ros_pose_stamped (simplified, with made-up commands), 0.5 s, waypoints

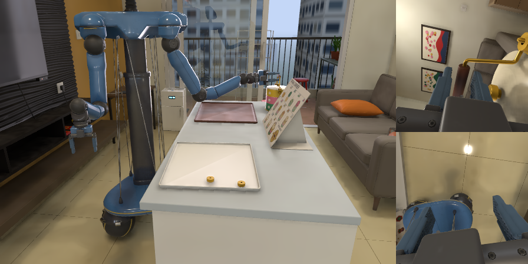R 452 -272 787, 5 0 -100, 0 -100 0, 94. L 69 908 1049, 28 96 8, 3 7 -100, 32. Base. Camera 1889 53 1361, -93 16 -34, 18 98 -1
right_pose: {position: {x: 0.4516, y: -0.2716, z: 0.7868}, orientation: {x: 1.000, y: 0.001, z: 0.025, w: 0.001}}
right_gripper: {position: 0.0940}
left_pose: {position: {x: 0.0687, y: 0.9080, z: 1.0495}, orientation: {x: -0.673, y: 0.091, z: -0.108, w: 0.726}}
left_gripper: {position: 0.0321}
base: {forward: 0.0000, left: 0.0000, turn_left: 0.000}

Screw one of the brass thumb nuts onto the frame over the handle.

right_pose: {position: {x: 0.4518, y: -0.2715, z: 0.7867}, orientation: {x: 1.000, y: 0.001, z: 0.025, w: 0.001}}
left_pose: {position: {x: 0.0573, y: 0.8657, z: 1.0493}, orientation: {x: -0.673, y: 0.093, z: -0.108, w: 0.726}}
base: {forward: 0.0001, left: 0.0001, turn_left: 0.000}
